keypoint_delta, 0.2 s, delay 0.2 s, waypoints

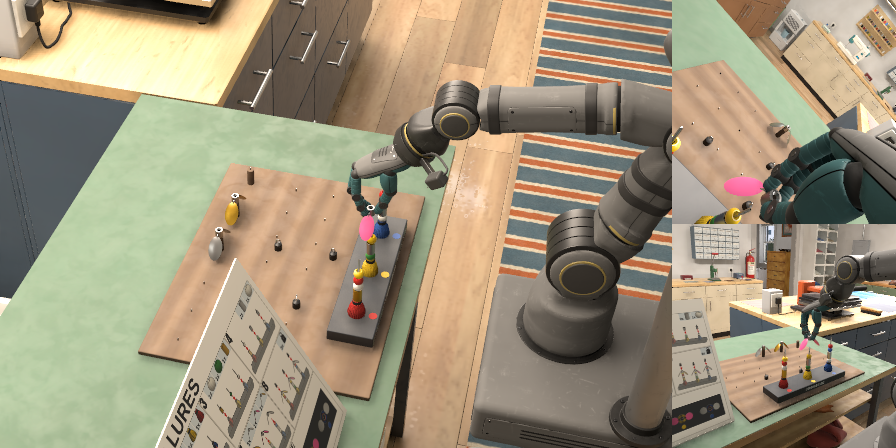R 79 1072 1218, 0 100 0, -97 0 23, 5, tips 12 30 104, 21 47 105, 6 47 105. Base. Camera 1232, 2 67 74, 100 -3 0

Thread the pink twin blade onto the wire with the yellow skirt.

R503500497496501500506501498t501505499i500496500m500497499 B500500500
